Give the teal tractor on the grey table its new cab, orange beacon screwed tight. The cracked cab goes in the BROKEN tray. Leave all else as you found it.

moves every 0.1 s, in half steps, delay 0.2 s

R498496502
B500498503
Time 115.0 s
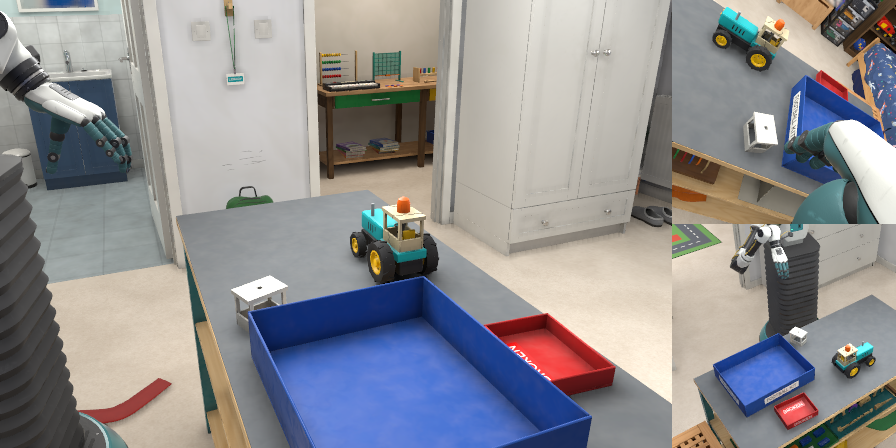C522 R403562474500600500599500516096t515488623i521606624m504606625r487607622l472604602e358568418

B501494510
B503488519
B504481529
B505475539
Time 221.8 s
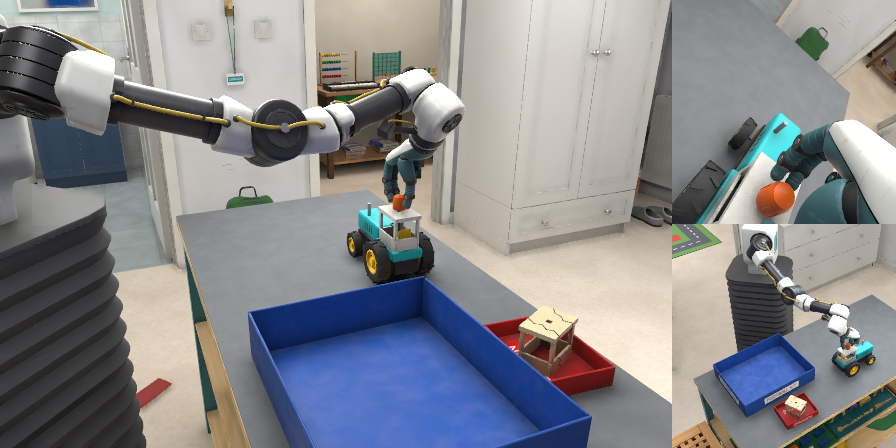C522 R537597527500600500457500590033t515523624i524571626m506571625r490540566l479539559e479549471

R494496498500502500500t500504500i500494500m500495500
R495496496500508500500t500504500i500495499m500495500
R497498497500518500500t500499500i500498499m500499500
R497498497500534500500t500506499i499496499m500498499r500500499l500500499
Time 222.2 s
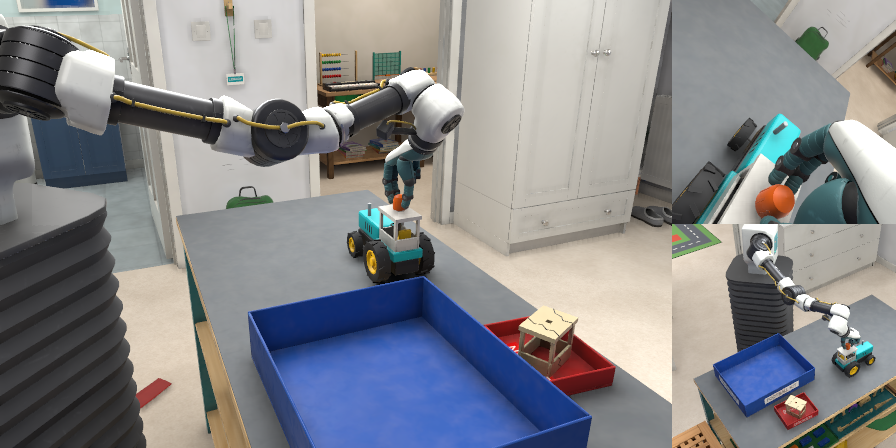C522 R537597527500600500457501590024t515526624i524565626m506566625r490540566l479539559e479549472

R495498496500550500500t501514496i498493498m500496497r500500497l500500497
R493498496501558498500t501516495i498492498m500494497
R494498498501562498500t502516495i498491497m500493497r500500497l501500497
R494498500502572501500t503517495i499490497m500492497r500500497l501501498
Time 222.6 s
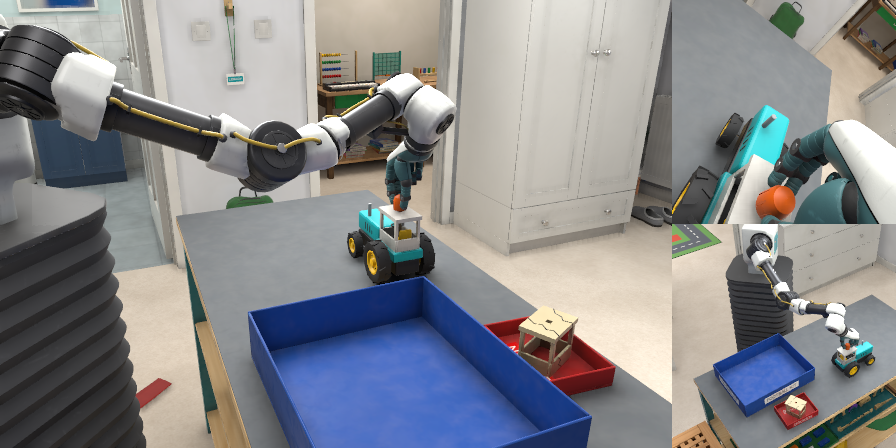C522 R537597527500600499478501598021t515528624i524563625m506564625r490540565l479539558e478559462

R493496502502582501500t504518495r500500497l501501498
R494498500502590501500r500500497l500500498
R496498501500594500500i498491497r500500497l500500498
R496498501500602500500
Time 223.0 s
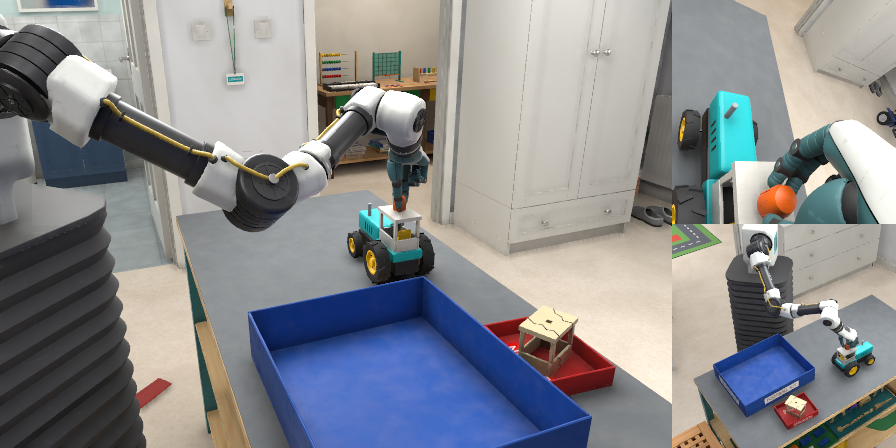C522 R536598527500600499529501596019t514529624i524563625m506564624r490540562l479540555e475568449

R496498501500610500500m499491497r500501497l500501498
R496498501500614500500
R498498501498616499500
R498498501498614499500i498490497m500492497r499501499l500501499
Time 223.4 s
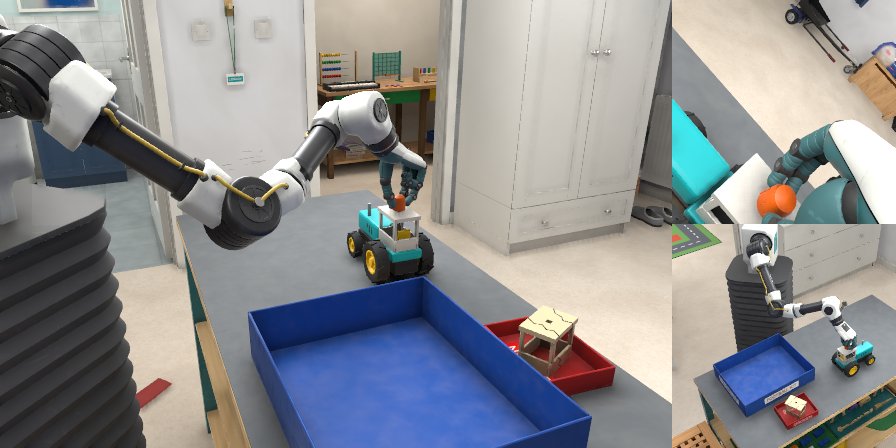C522 R536598527500600500584500554019t515529624i524563625m506564624r491540559l479540553e467577455

R495498503498614499500
R496498501498606499500
R496496501498588501500t503518494r500501499
R496496499498572501500
